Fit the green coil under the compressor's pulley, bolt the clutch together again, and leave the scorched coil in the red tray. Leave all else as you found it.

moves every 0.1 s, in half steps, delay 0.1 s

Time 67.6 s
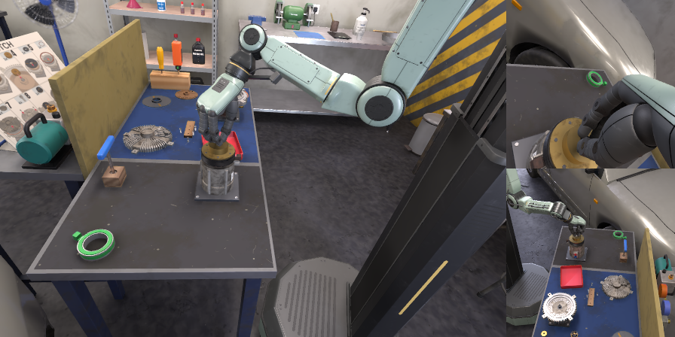C537 R486597413499600501434500425000t522546648i530564649m508565649r486552567e580556399

R497500499499412498500t499506498i500497499m500498499
R497500497499428498500t500501500i500499500m500499500
R498500496499452498500t500499500i500501500m500501500
R499500498499476498500
Rt499500500i500501500m500502500
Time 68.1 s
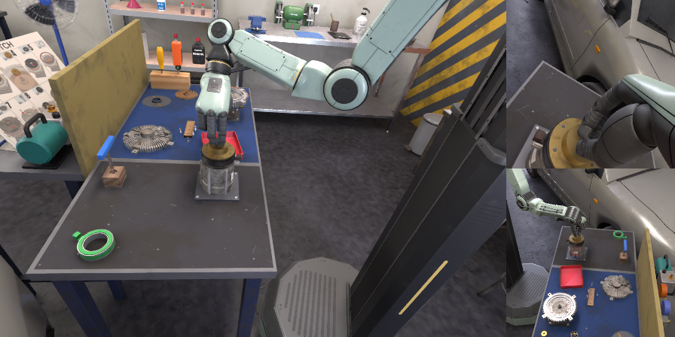C537 R486597413499600500492500400002t522544649i531565649m508565649r486552567e561551407

Rt499500499i500501499m500502500
Rt499496499i500505499m500506500
Rt498492499i500510500m500512500r500498505
Rt498491500r500496508
Rt498496501m500505501r500497509
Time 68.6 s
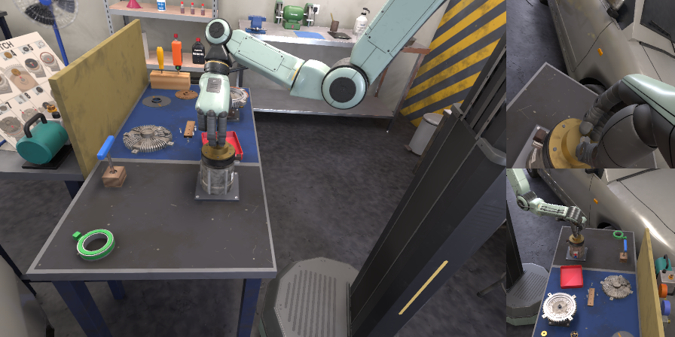C537 R486597413500600500493500400020t521536648i531574649m508576649r486550571e560550408

Rr500499507
R500500500500510500500i500500501r500500505
R500500500500532500500m500499500
R502500499500558500500
R502500499500580500500
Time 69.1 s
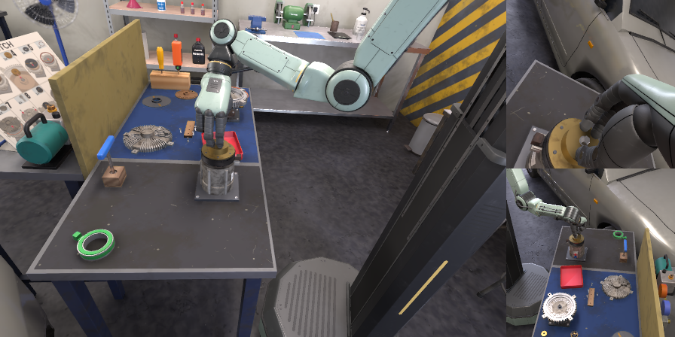C537 R485597413500600500470500405021t519536649i531576650m508576650r486548579e566552406

R502500499500590500500
R502500499500588500500
R502500499501584502500
R500500500501578502500
R500498500501568502500
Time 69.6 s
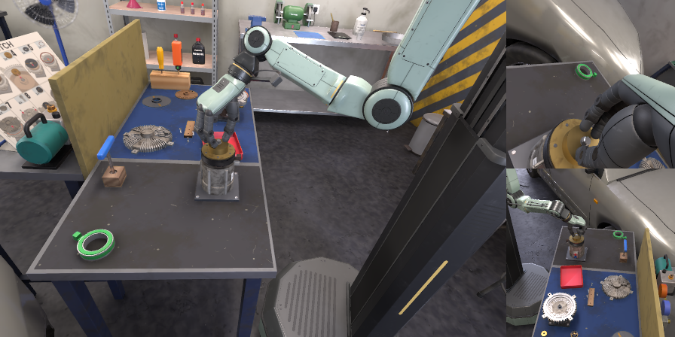C537 R486597413501600500414501449021t519536649i531576650m508576650r486548579e583556397

R500498500501562502500
R500500500503562501500
R500500500503560501500
R500500500501556502500
R500500500501554502500
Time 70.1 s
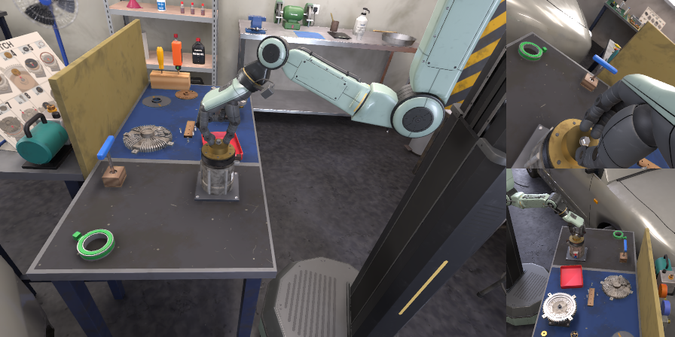C537 R486597413500600500400500506021t519536649i531576650m508576650r486548579e596556391

R500500500500556500500
R499500498500556500500
R499500498502554499500
R499500498502554499500
R500500500500558500500t500503500i500497500m500497500
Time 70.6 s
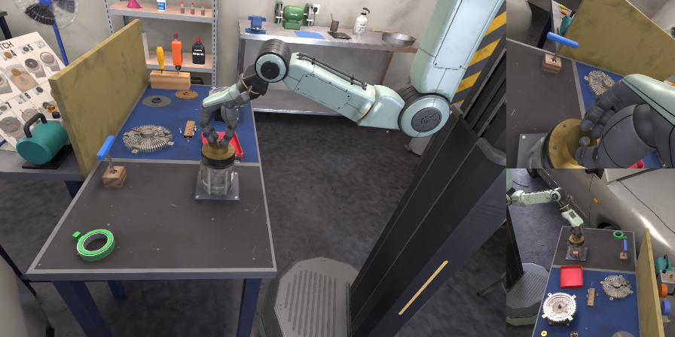C537 R486597413500600500417500555021t519536649i531576650m508576650r486548579e598556392

R500502500500564500500t500506500i500494500m500495500
R497500499500566500500i500494500m500495500
R497500499499570498500t500505500i500494500m500495500
R498500501499578498500t500505500i500494500m500495500
R500502500499584498500t500502500i500494500m500495500
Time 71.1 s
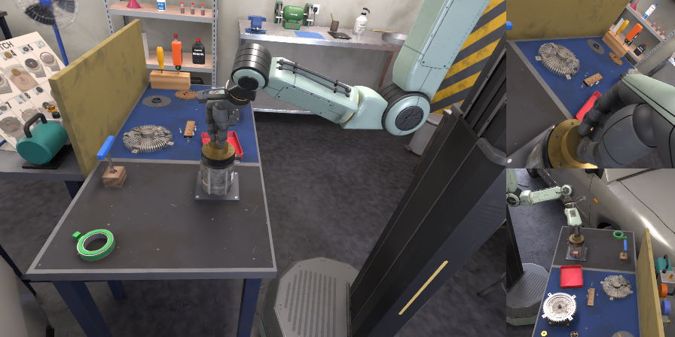C537 R486597413499600500466500594009t519542649i531569650m508570650r486548579e587556393

R499502498499578498500t500500499i500494500m500494500
R498500501499564498500i500498499m500494499
R498500501499528498500t501506499i499497499m500499499
R500500500499482498500t501511498i499496498m499498498r500500497
R502500499499444498500t502515496i498494498m499496497r500500496
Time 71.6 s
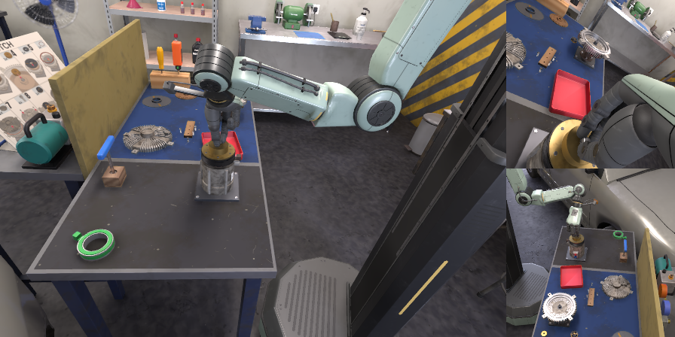C537 R485597413499600500514500599002t519543649i531563650m508565650r486548579e570554391

R502500499499424498500t501512496
R501500502500416500500t501512496i498494497m500495497r500500497
R501500502500420500500i499493497r500500497
R501500502500426500500r500500497
R501500502498430501500r500501497
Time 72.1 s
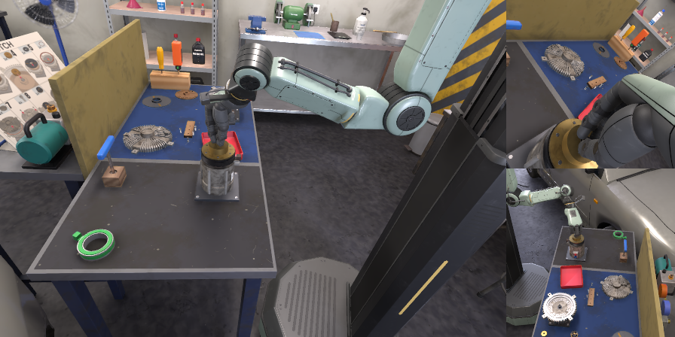C537 R486597413501600500448500585000t519545648i531563650m508565649r487549573e588556393

R501500502499434503500r500501497
R501500502499440503500
R501500502501444502500i498495498r500501497
R499500503501444502500
R499500503500444500500
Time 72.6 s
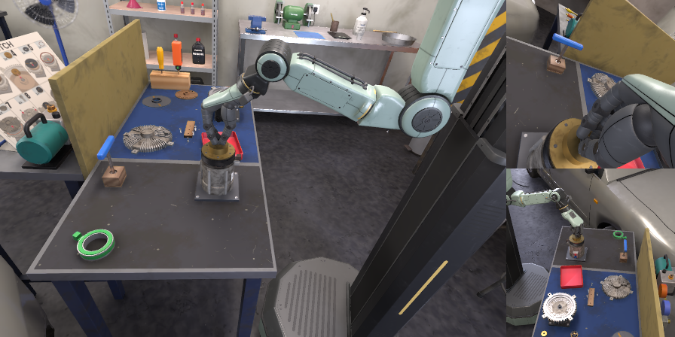C537 R486597413500600500409500542000t519545648i531563650m508565649r486550569e598556392

R499500503498444501500r500502499
R499500503498444501500
R498500501500444500500
R498500501500442500500
R498500501498438501500
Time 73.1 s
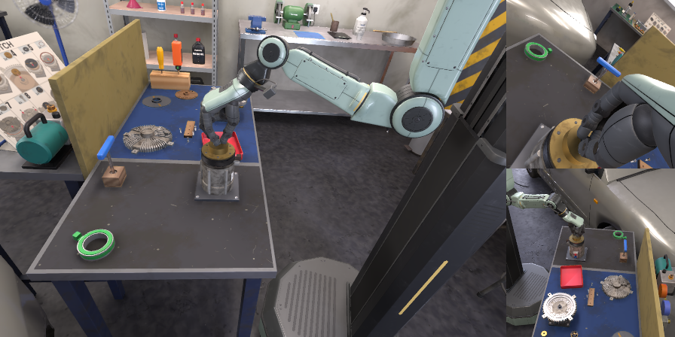C537 R486597413500600501401500485000t519545648i530563650m508565649r486552568e594556392

R498500501498436501500
R498500501500432500500
R498500501499424498500
R496500502497418499500
R497500499497410499500
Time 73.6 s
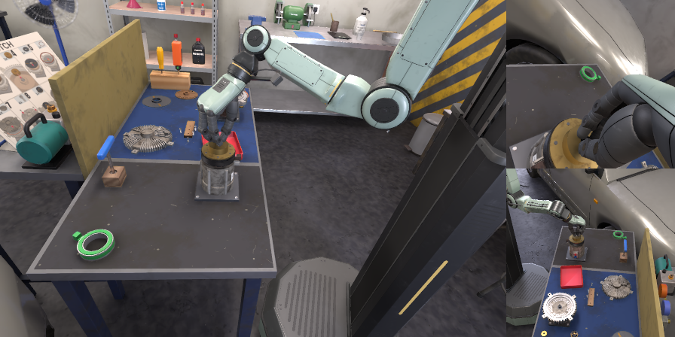C537 R486597413500600501427501432000t519545648i530563650m508565649r486552568e582556398

R497500499500406500500t500510497i499495498m500497499
R497500499497416499500t500504499i500498500m500499500
R497500499497434499500t500499500i500501500m500501500
R497500499497460499500
R499500498t500499500i500501500m500501500
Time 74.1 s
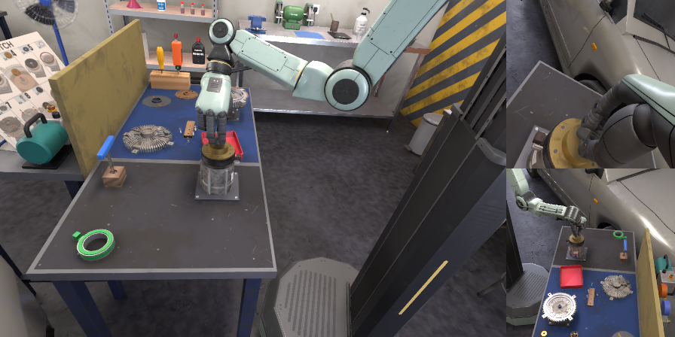C537 R486597413500600500490500401002t519544649i531563650m508566649r486552568e562551407

Ri500501500m500502500
R500500500500500500500t500499500i500503500m500503500
Rt500494500i500509500m500507500r500499502
Rt501491500i500512500m500508501r500497507
Rt501493500i500509500m500507501r500497508
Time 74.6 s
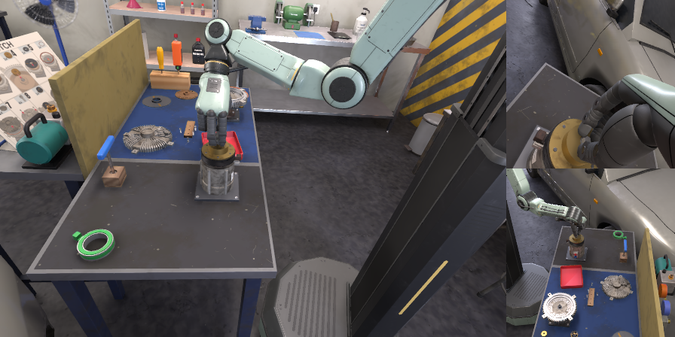C537 R486597413500600500493500400011t519540649i531570650m508571649r486551569e560550408

Rt501498500r500498508
Rt500501500m500501500r500499505
R500500500500504500500t500498500i500503500m500504500r500500503
R500498500500512500500t500494500i500506500m500507500r500500502
R502498499500520500500t500491500i500509500m500510500
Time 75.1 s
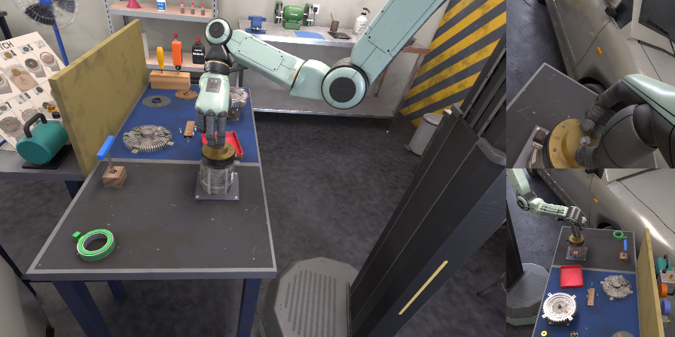C537 R485597413500600500491500400024t520535649i531578650m508578650r487549579e560550408

R502498499500528500500t500489500i500511500m500511500
R500498500501534502500t500489500i500511500m500511500
R500498500500536500500t500488500i500511500m500511500
R500498500500536500500t500488500i500511500m500511500
R500500500500536500500t500491500i500509500m500508500
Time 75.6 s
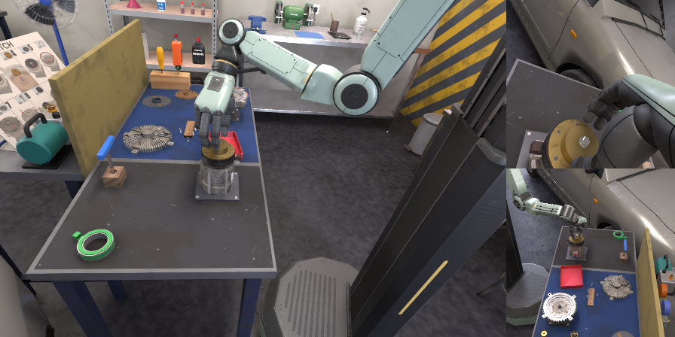C537 R486596413500600500462500407057t519518649i531594650m508595650r487548579e567553405

R500500500501534502500i500505500
R500498500501534502500
R502498499500532500500
R500500500500528500500
R499510498500518500500
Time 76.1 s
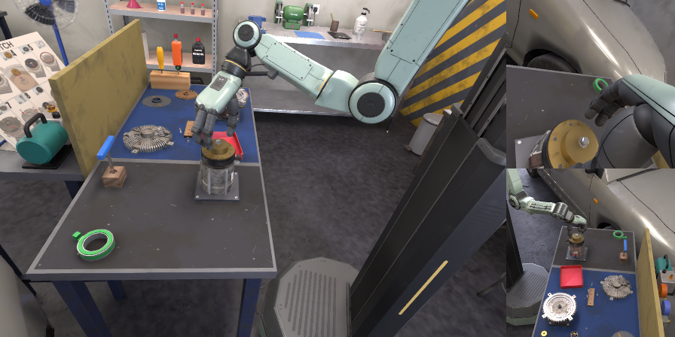C537 R486596413500600500435500424070t519511649i531601650m508601650r487548579e576555401

R499520498501508502500t500503500i500499500m500499500
R502526499t500506500i500495500m500495500
R500524500500502500500t500506500
R500516500t500505500i500495500m500495500
Rt500504500i500495500m500495500
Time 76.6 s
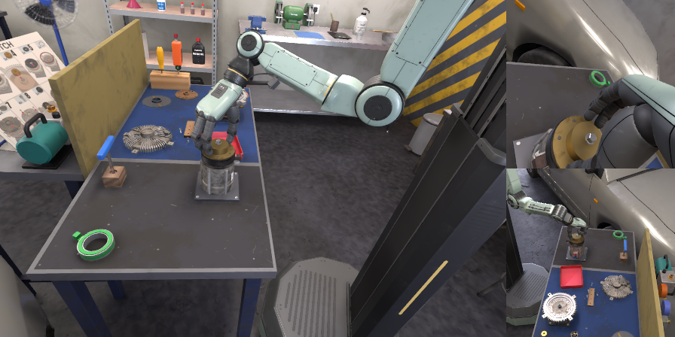C537 R486602413500600500430500429061t519517649i531596650m508596650r487548579e579556399

Rt500503500i500495500m500495500
Rt500503500i500495500m500495500
Rt500504500i500495500m500495500
Rt500499500i500495500m500495500
Rt500504499i500498499m500498499
Rt501519496i499492498m500492497r500500498
Rt503535492i498486497m500486495r500500496
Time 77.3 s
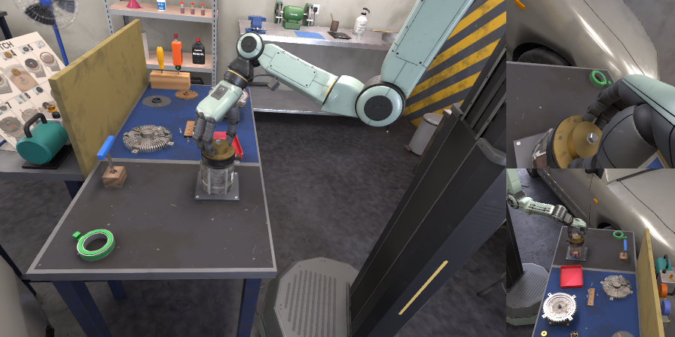C537 R486602413500600500430500429051t519519649i531589650m508589650r487548579e579556399

R500498500t503540489i498482496m500482494
R500494500t503538489r500500496
R498492501t503539489i498480496m499480494r500500497
R498490501r500500497
R500488500r500501497
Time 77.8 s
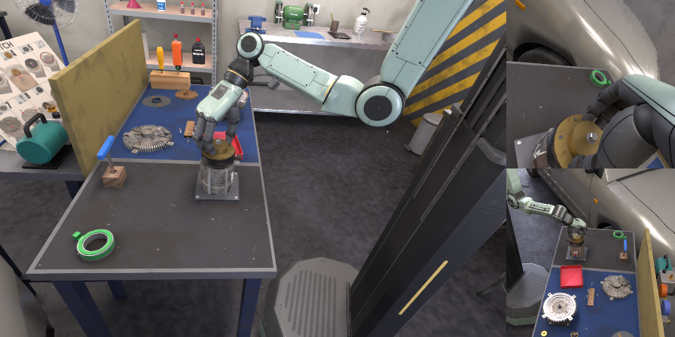C537 R486602413500600500430500429047t520522649i531588650m508589650r487549574e579556399

R500486500
R500488500r500501497
R498488501
R500486500r500501497
R500482500
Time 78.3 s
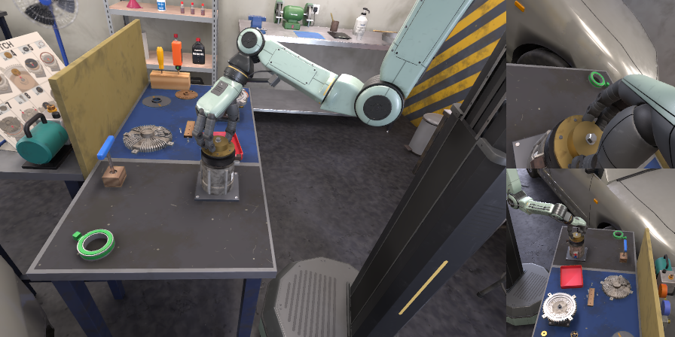C537 R486599413500600500430500429047t519522649i531588650m507589650r486550570e579556399

R500476500
R500470500r500501499
R500476500
hold
hold
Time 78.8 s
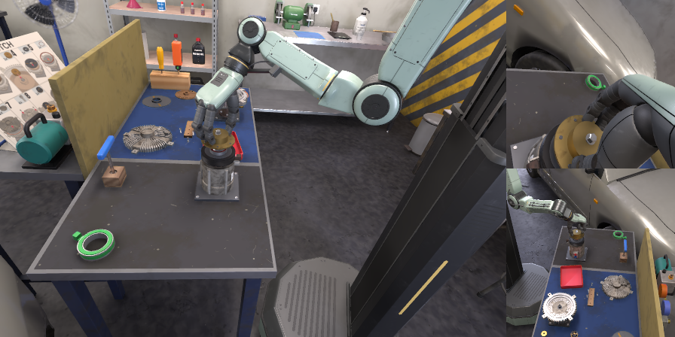C537 R486593413500600500430500429047t519522649i531588650m507589650r486551567e578555400

R484498504
R463498509
R436500514
R415500520
R404498525
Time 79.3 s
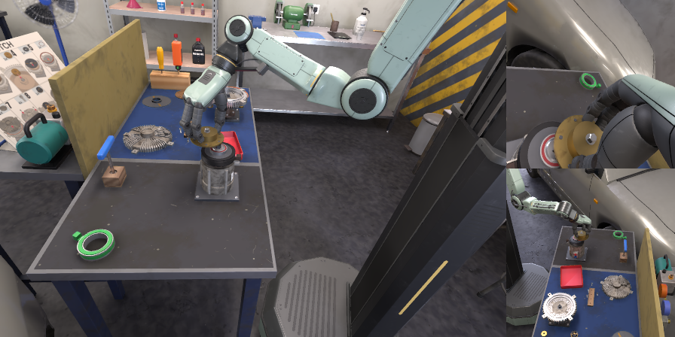C537 R475594415500600500430500429047t519522649i531588650m507589650r486551567e571554403

R402502524
R409520521
R425540518
R449560513499500503500
R472574505
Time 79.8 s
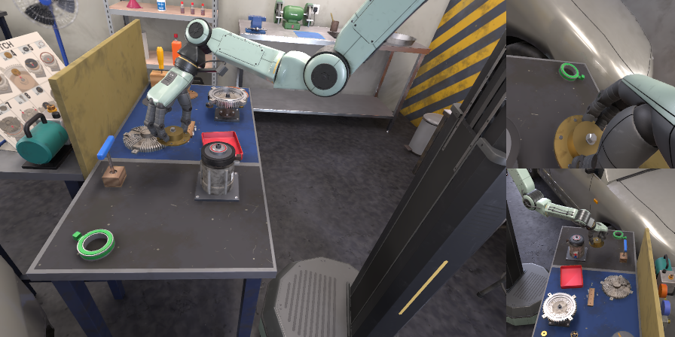C537 R451600421501600499430500429047t519522649i531588650m507589650r486551567e549545412

R490582502501500502500
R500584500
R502584499501500502500
R504580498
R503564501
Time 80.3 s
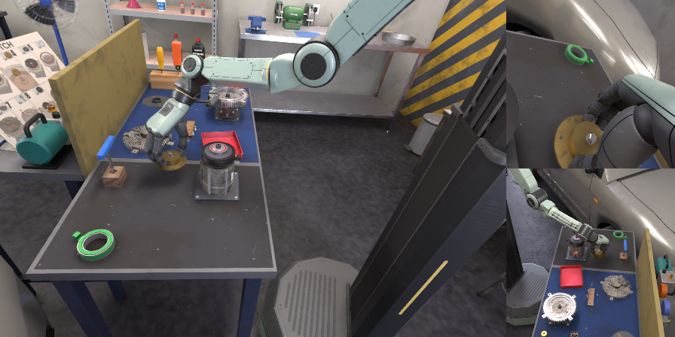C537 R449623421501600499430500428047t519522649i531588650m507589650r486551567e542541414

R503546501
R500532500
R502526499500500500500
R500522500
R500520500
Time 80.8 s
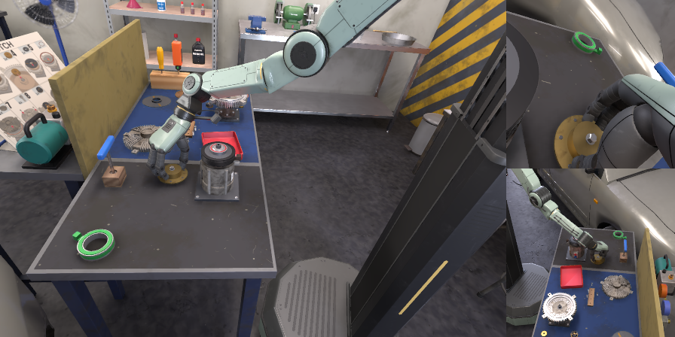C537 R449635422501600499430500429047t519522649i531588650m507589650r486551567e535536418

R500510500
R500502500
hold
hold
Rt503530493i498485497m501485496
R502500499t501510499i499495499m500495499
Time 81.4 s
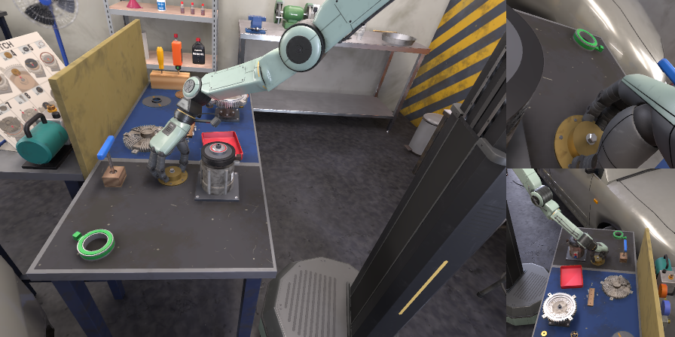C537 R449637422501600499430500429047t519522649i531588650m507589650r486551567e533534418

Rt500499500i500501500m499500500
Rm499500500
Ri500501500m500501500
Rt500500499i500501500m500501500
Rt500498500i500503500m500503500
Rt500494500i500507500m501507500r500499503
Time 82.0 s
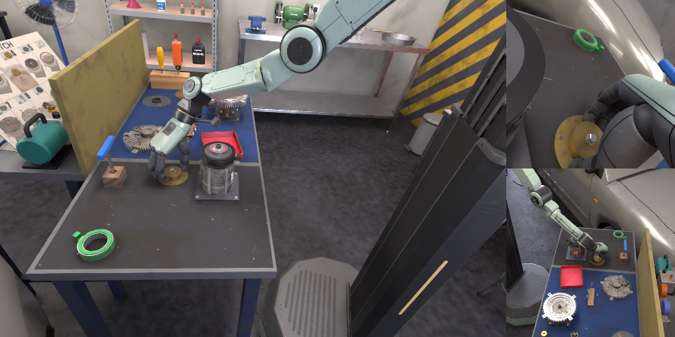C537 R449637422501600499430500429052t519519649i532590650m507590650r486551567e534535418

Rt500492500i499509500m501512499r500499506
Ri499508500m501514499r500499507
Rt500497500m501510499r500499507
R498496501m501501500r500499506
R498482501m500496501r500498505
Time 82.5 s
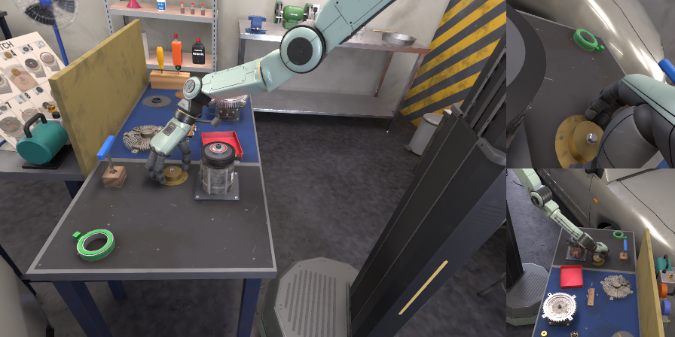C537 R449637422501600499430500429072t519511648i531600650m508605649r487550575e534535418

R500466500m500495501r500499503
R500448500
R502436499
R502428499
R500420500500500500500
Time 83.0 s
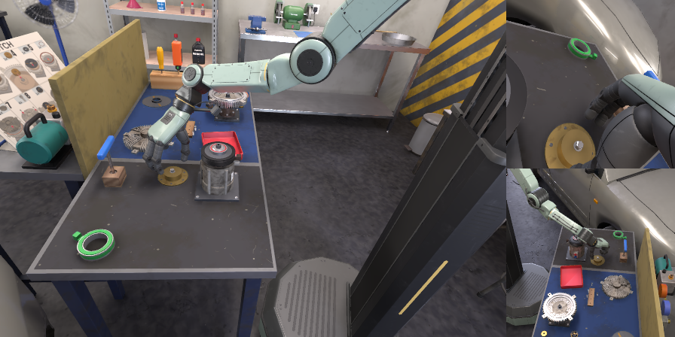C537 R449626422500600499430500429070t519511649i531600650m508601650r487548580e541540415

R500416500
R504416498
R517420495t500496500i500504500m500504500
R536428492t500493500i500508500m500507500
R561446485t500490500i500510500m500510500
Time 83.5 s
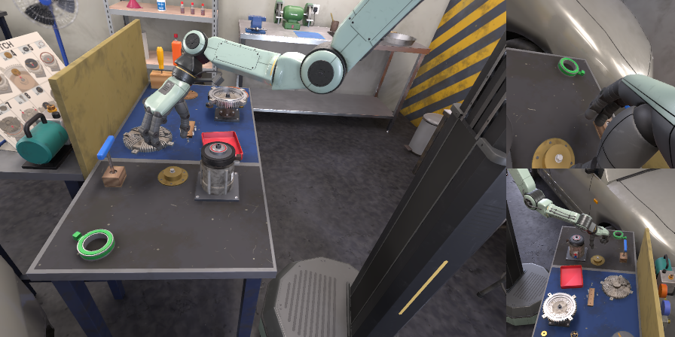C537 R451603421500600500430500429071t519511649i531601650m508601650r487548580e548545412

R583468480t501489500i500511500m500511500
R597486477t501489500i500511500m500511500
R601496477500500500500i500507500
R593504478t500496500
R578508480
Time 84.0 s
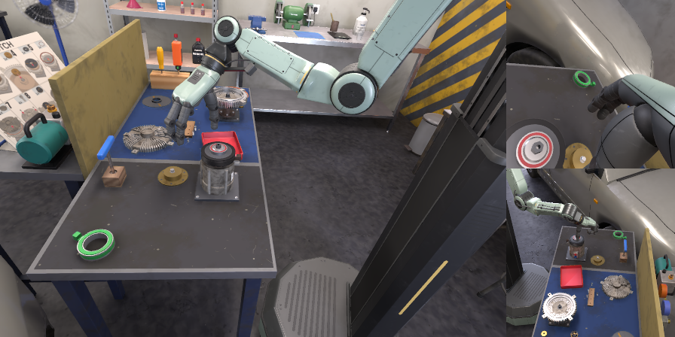C537 R473595416499600500430499429103t520495649i531618650m508617650r487548580e568553405

R553518487
R526534495
R508542499
R502542499
R500540500t500504500i500497500m500496500
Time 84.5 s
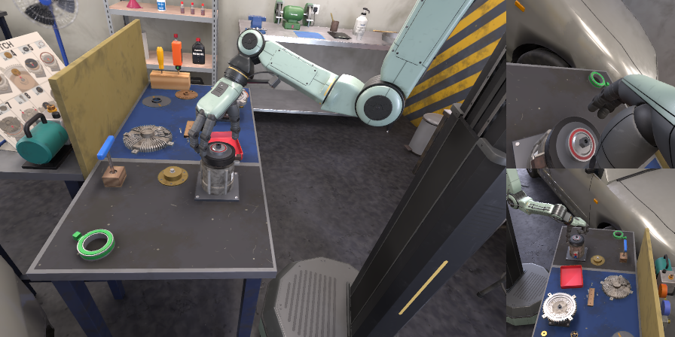C537 R486601413499600500430499429105t519494649i531618650m508618650r487548580e579556399

R500536500t500505500i500495500m500495500
R502522499t500505500
R502510499t500505500i500496500m500495500
R500502500t500505500i500496500m500495500
Rt500499500i500496500m500495500
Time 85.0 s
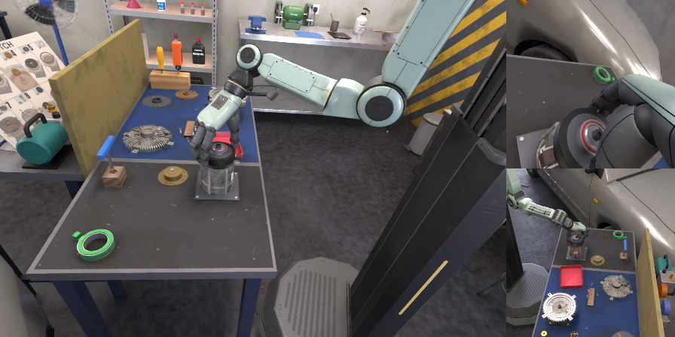C537 R486609413500600500430500429093t520500649i531612650m508612650r487548580e580556399

Rt500501500i500501500m499500500
Rt500518501i500493501m500493500r500500498
Rt501535499i499486501m500486499r500500496
Rt502544496i499480500m500480497
Rr500500496
R497496499t502542496i498479500m499479498r500500497
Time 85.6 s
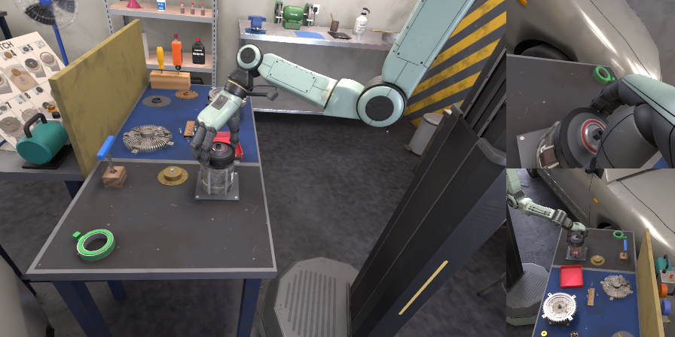C537 R486609413500600500430500429089t520503649i531610650m508611650r487548576e580556399

R499490498r500500497
R499486498r500501497
R498482501500500500500
R498476501m500479497r500501497
R500470500
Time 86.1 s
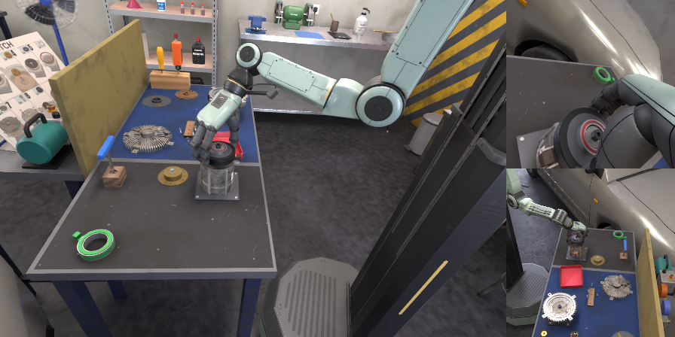C537 R486608413501600500430500429089t520502649i530610650m507611650r487549571e580556399

R500466500r500501497
R500462500
R500452500
R500450500t501542495r500501499
R500456500
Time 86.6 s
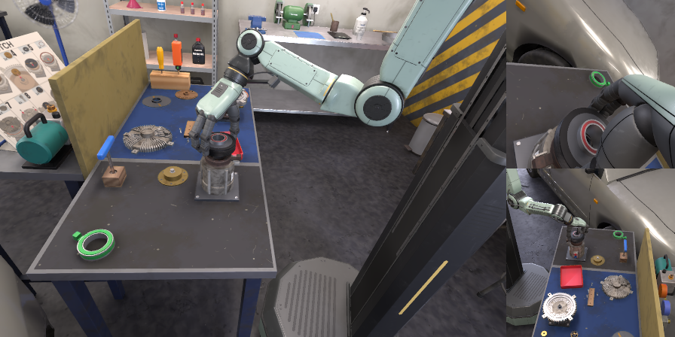C537 R486599413500600500430500429089t520502649i530610650m508611650r487551568e579556399

R502468499
hold
hold
hold
hold
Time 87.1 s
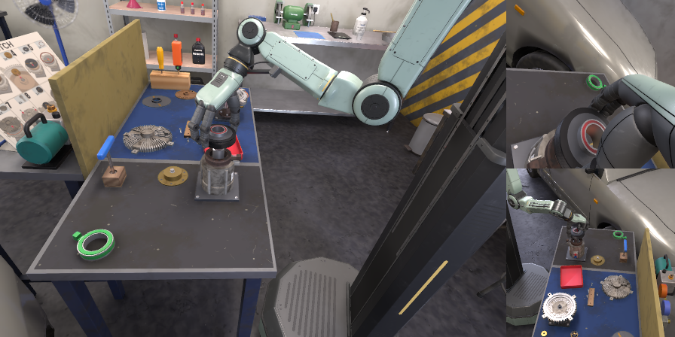C537 R486594413500600500430500429089t520502649i530610650m508611650r486551568e578555400

R502478499
R500460496
R495454478500502500500
R491460454500504500500
R486472426500506500500
